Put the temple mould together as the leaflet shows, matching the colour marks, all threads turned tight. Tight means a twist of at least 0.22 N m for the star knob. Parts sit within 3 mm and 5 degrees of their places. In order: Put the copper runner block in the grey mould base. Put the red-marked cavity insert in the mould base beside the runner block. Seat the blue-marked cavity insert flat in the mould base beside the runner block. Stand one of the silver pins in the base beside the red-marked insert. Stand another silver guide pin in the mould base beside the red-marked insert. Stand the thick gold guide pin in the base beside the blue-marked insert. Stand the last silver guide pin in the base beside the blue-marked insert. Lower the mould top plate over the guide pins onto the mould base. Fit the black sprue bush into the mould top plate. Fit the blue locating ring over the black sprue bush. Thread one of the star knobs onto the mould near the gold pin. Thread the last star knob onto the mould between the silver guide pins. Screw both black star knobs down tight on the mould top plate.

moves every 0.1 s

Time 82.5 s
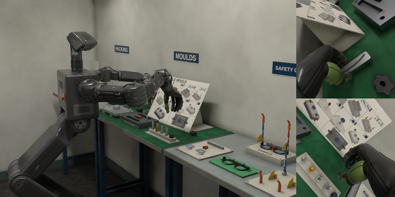C511 R528612719499600499561501579033t515523624i521571625m504570625r488571622l472573609e485573630 L505641851501600500444501583021t516472624i520436625m504436625r488437622l472439609e423582855

hold
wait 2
Rt499498501i500503501m500501501 Lt500480493i500511496m501505498
Rt499489502i500514503m500509502r500493497l501497499
Rt499476501i501526501m501521502r501473478l504481492
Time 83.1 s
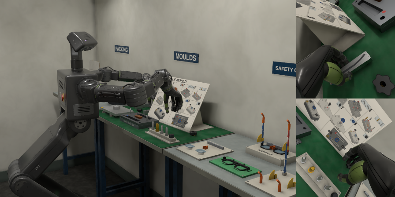C511 R528612719499600499561501579046t515517626i521580628m504575627r487567620l473571609e485573630 L505641851501600500444501583021t516471624i521436625m504436625r488437622l472439609e423582855

Rt500470498i502528498m502530500r502470461l507468475
Rt501475497i502521496m502527498r503481454l506471458
Rr502495468l504486463
Rr500499486l500498476 Lt499481494
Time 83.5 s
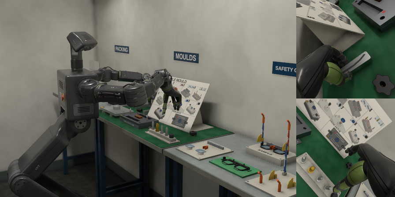C511 R528612719499600499561501579096t515488623i524605624m506605625r490541571l479538566e485573630 L505641851501600500444501583021t516471624i521436625m504436625r488437622l472439609e423582855

Rr500499497l500501491
Rt500502501i500499501m500499500r500499496l500500496
R497500493500504500500t500516501i500484501m500488500r500500496 L497491500500497500500
R493501481501510500500l500500499 L494479499500493500500
